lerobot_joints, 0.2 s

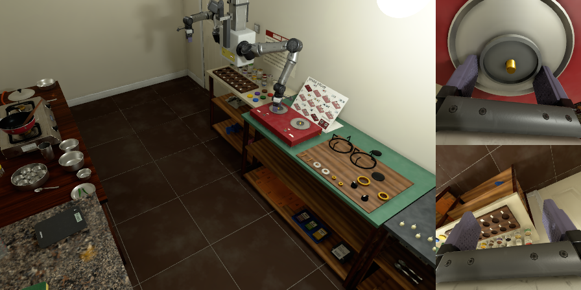R joints 69 124 -63 132 104 -88 28, 199 -530 1138, 0 0 -100, -29 -96 0, 94. L joints 54 129 -125 122 70 -25 120, -18 577 870, 0 0 -100, 85 53 1, 84. Torso joints 373. Base. Camera 1463 2110 2165, -40 -67 -63, -85 52 -1
{"right_j1.pos": 68.6, "right_j2.pos": 123.7, "right_j3.pos": -63.2, "right_j4.pos": 132.0, "right_j5.pos": 104.5, "right_j6.pos": -88.4, "right_j7.pos": 27.7, "right_grip.pos": 100, "left_j1.pos": 53.9, "left_j2.pos": 128.8, "left_j3.pos": -125.3, "left_j4.pos": 122.4, "left_j5.pos": 70.1, "left_j6.pos": -24.5, "left_j7.pos": 120.5, "left_grip.pos": 90, "t1.pos": 372.9, "forward.pos": 0.0, "left.pos": 0.0, "turn_left.pos": 0.0}

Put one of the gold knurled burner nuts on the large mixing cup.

{"right_j1.pos": 68.6, "right_j2.pos": 123.7, "right_j3.pos": -63.2, "right_j4.pos": 132.0, "right_j5.pos": 104.5, "right_j6.pos": -88.4, "right_j7.pos": 27.8, "right_grip.pos": 100, "left_j1.pos": 49.7, "left_j2.pos": 129.7, "left_j3.pos": -121.1, "left_j4.pos": 122.3, "left_j5.pos": 76.9, "left_j6.pos": -23.7, "left_j7.pos": 115.1, "left_grip.pos": 90, "t1.pos": 372.9, "forward.pos": 0.0, "left.pos": 0.0, "turn_left.pos": 0.0}
